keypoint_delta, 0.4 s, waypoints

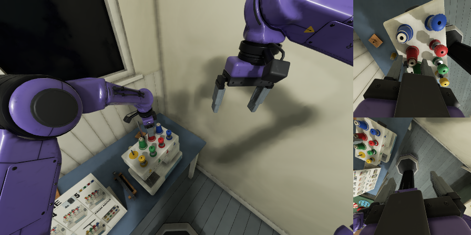R 159 200 260, 0 100 0, 100 0 3, 94. L -147 494 423, 0 100 0, 40 0 -92, 50. Base. Camera 1520, 0 68 73, 100 0 0

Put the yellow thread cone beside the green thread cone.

R500500499501499500501499500 L469480553507500504494500497 B500500499
